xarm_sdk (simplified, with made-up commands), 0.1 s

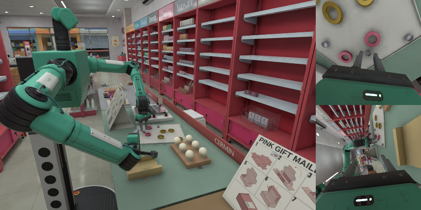R 413 -351 182, 22 96 -16, 0 -16 -99, 74. L 487 80 36, 1 0 -100, -84 -54 -1, 32. Base. Camera 371 -1176 618, 16 94 -30, 98 -18 -2
right.set_servo_cartesian([412.5, -351.0, 182.4, -99.1, -2.3, -12.3])
right.set_gripper_position(573)
left.set_servo_cartesian([486.8, 79.8, 36.4, -179.2, -0.3, -57.1])
left.set_gripper_position(249)
base.move(0.0, 0.0, 0.0)

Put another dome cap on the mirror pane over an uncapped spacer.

right.set_servo_cartesian([412.6, -350.9, 182.3, -99.2, -2.3, -12.3])
left.set_servo_cartesian([485.8, 81.8, 24.8, -179.2, -0.3, -57.1])
